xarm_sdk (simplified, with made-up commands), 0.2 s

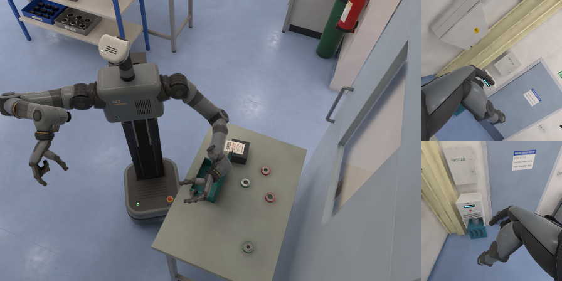R 499 -306 578, 52 36 -77, 56 -83 -1, 51, tips 17 -1 124, 27 89 125, 6 44 75, -13 40 67. L 597 176 448, 6 -100 3, -100 -7 -1, 47, tips 17 -2 124, 27 -88 125, 6 -44 74, -13 -40 66. Base. Camera 1178 103 1712, -54 15 -83, 20 98 5
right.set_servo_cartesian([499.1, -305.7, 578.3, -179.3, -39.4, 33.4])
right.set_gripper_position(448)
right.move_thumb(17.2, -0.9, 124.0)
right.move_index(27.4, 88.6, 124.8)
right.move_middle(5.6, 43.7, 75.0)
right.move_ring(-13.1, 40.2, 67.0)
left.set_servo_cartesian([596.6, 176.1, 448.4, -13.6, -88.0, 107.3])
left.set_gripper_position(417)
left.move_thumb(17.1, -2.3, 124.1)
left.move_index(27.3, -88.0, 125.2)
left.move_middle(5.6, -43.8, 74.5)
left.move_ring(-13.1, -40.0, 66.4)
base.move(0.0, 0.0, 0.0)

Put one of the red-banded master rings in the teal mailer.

right.set_servo_cartesian([499.2, -306.2, 578.2, -179.3, -39.4, 33.4])
right.set_gripper_position(402)
right.move_thumb(17.2, 2.1, 123.0)
right.move_index(27.5, 83.5, 124.8)
right.move_middle(5.6, 43.3, 74.8)
right.move_ring(-12.7, 40.2, 67.5)
left.set_servo_cartesian([586.9, 217.2, 418.2, 137.7, -86.9, -40.0])
left.set_gripper_position(423)
left.move_thumb(17.1, -1.3, 124.1)
left.move_index(28.3, -91.0, 125.2)
left.move_middle(5.6, -43.8, 75.5)
left.move_ring(-13.1, -40.0, 67.4)
base.move(-0.1, 0.0, 0.0)
